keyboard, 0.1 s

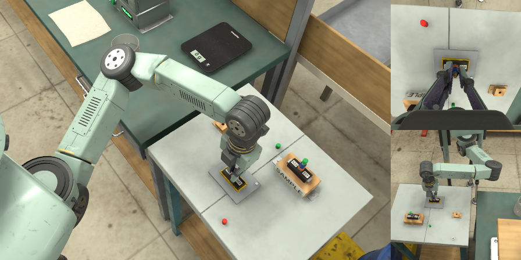R 111 819 387, 0 100 0, -65 0 76, 13. Base. Camera 884, 1 85 53, 100 -1 0

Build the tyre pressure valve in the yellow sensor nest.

> e11 x5
